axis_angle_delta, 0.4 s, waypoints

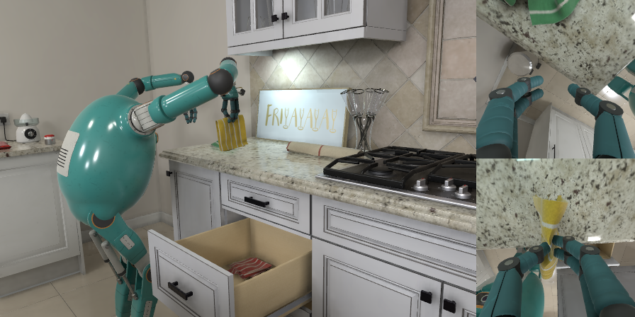R 432 -267 1093, 0 -1 -100, 5 -100 1, 0, tips 0 -15 145, 12 1 146, -12 2 146. L 503 223 1058, 0 -1 -100, -82 -58 0, 38, tips 0 28 145, 12 -27 147, -12 -27 147. Base. Camera -569 -1666 1242, 58 79 -19, 80 -60 -3

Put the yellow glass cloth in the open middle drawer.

right position: -12.7 -8.9 -1.9; rotation: 0.99 0.11 0.09 5.6; gripper: 0.0; thumb: 0.0 2.1 -0.9; index: 0.0 -1.5 -0.8; middle: 0.0 -1.5 -0.8
left position: 0.0 0.0 0.0; gripper: 3.8; thumb: 0.0 0.0 0.0; index: 0.0 0.0 0.0; middle: 0.0 0.0 0.0
base: 0.0 0.0 0.0
